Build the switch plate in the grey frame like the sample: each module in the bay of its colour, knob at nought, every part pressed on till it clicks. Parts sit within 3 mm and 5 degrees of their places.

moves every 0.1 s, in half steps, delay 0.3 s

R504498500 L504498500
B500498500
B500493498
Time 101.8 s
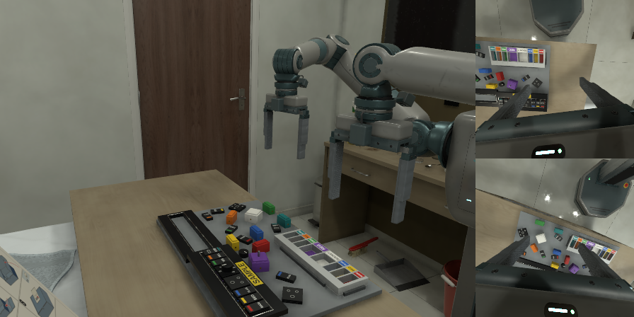C516 R534573518500600500562500421128e584499586 L559571412500600499561499421128e629516364

B499486496
B499479494
B498472493
B498466491
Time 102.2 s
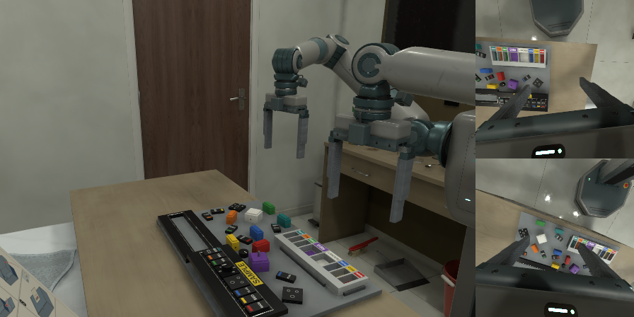C516 R533573520500600500561500421128e584499588 L558571413500600500561499421128e628516365

B498460490
B498455488
B497450487
B496446486
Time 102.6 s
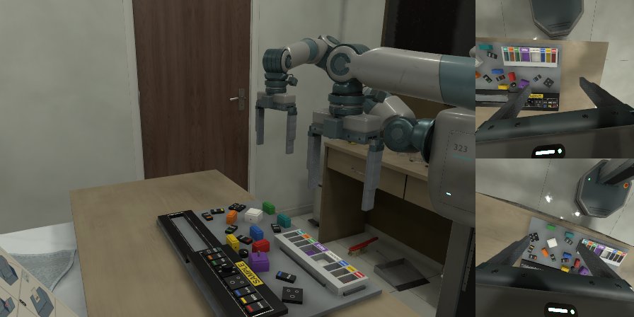C516 R527573535500600500559500420128e580499600 L549571428500600499559499419128e619516376

B496442485
B496439484
B496437483
B496435483
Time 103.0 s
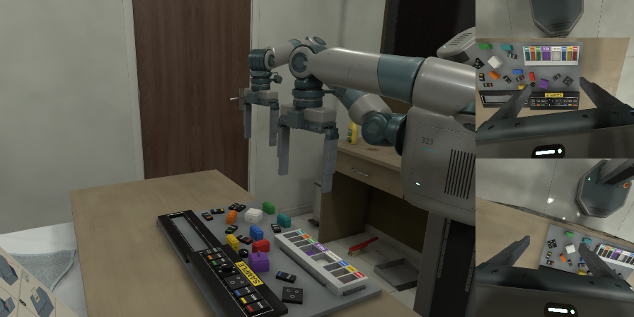C516 R516573559500600500556500417128e572499621 L535571452500600499556499417128e603516397

B496434483
B496434483
B495435483
B495436483
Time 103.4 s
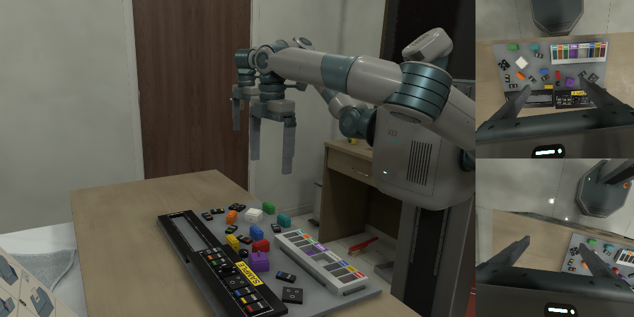C516 R505573591500600500552500414128e564499650 L518571483500600499552499414128e584516424

B496437483
B497440484
B497444485
B497448486
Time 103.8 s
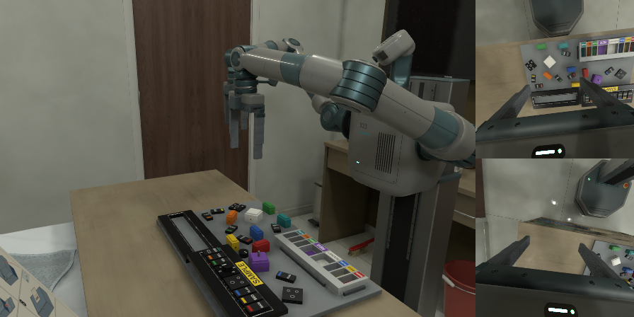C516 R496573625500600500547500412128e558499680 L503571515500600499547499412128e565516453

B497453488
B497458489
B497464490
B498470492
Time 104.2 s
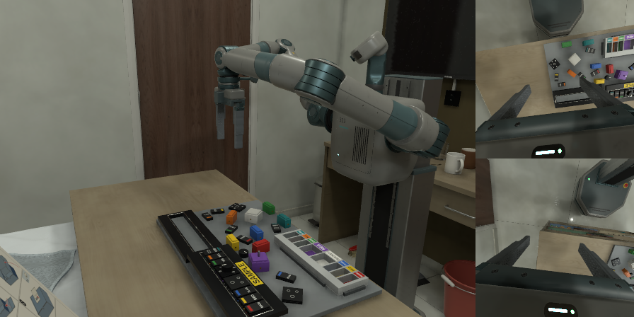C516 R488573653500600500543500410128e553499706 L491571544500600499543499410128e550516479

B499476494
B499482496
B500489497
hold
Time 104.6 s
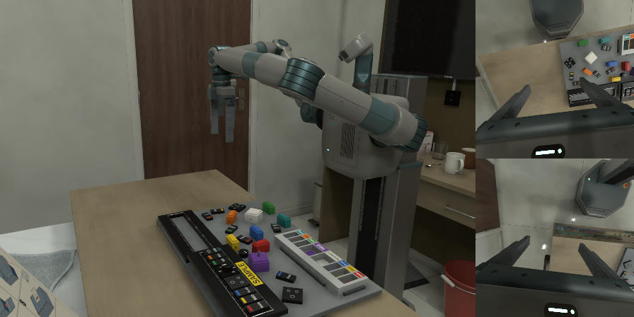C516 R485573671500600500541500409128e551499723 L484571561500600499541499409128e541516497

hold
hold
hold
hold
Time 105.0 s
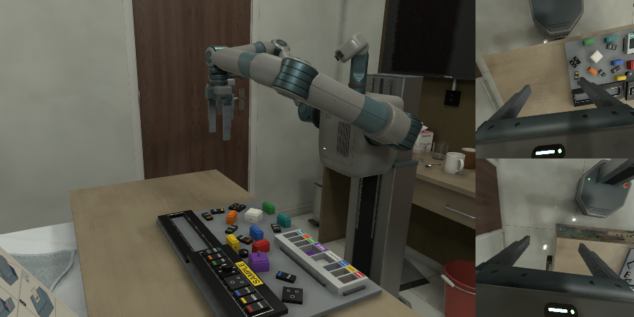C516 R484573675500600500540500408128e550498729 L482571566500600499540499408128e538516502

hold
R502498500
hold
hold
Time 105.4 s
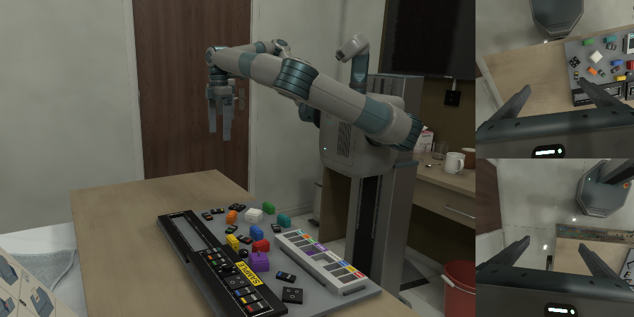C516 R484573675500600500540500408128e550499729 L483571566500600499540499408128e538516503

hold
hold
L509506493500500500460
L520516480502500500460
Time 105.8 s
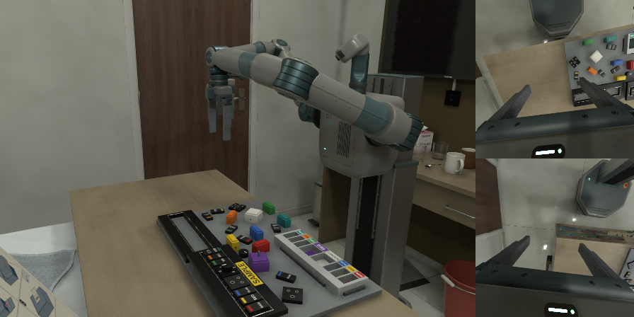C516 R484573675500600500540500408128e550499729 L483571566500600499540499408128e538516503

L546534454502498502460
L572550428502496502467
L596566403500496500500
L609578392500496498500e565540368
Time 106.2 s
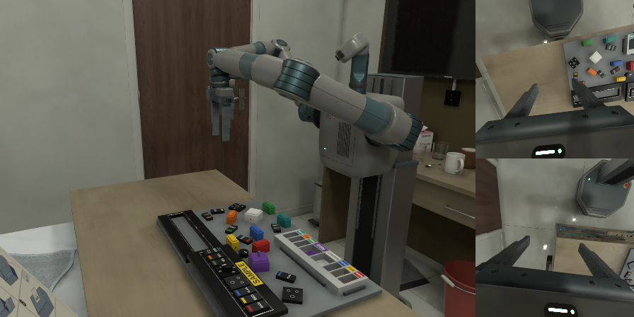C516 R484573675500600500540500408128e550499729 L484573564500600499540499408083e539517501

L615588388500496498500e575546369
L615594388500494498500e585552370
L615598388e592560378
L615598388500496498500e600562385
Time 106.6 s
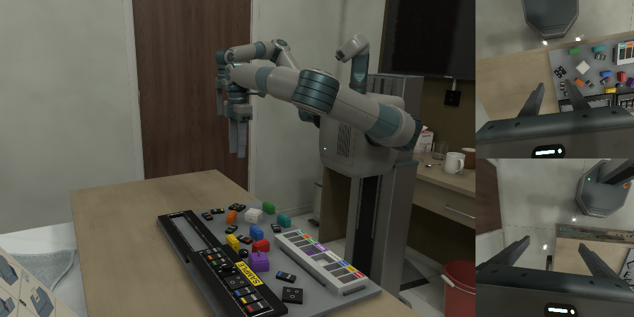C516 R484573675500600500540500408128e550499729 L501585547499600500542500409055e547522480

L611594390500496498500e605566395
L603588397500496498500e608562406
L583578419500496498500e588558430
L559566443e562548454
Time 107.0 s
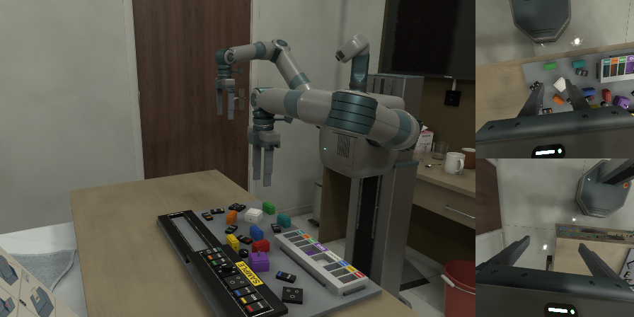C516 R484573675500600500540500408128e550499729 L521603527499600500545500411055e564532457

L532548471e530534477
L513534487e511518491
Le498510500
L502506500
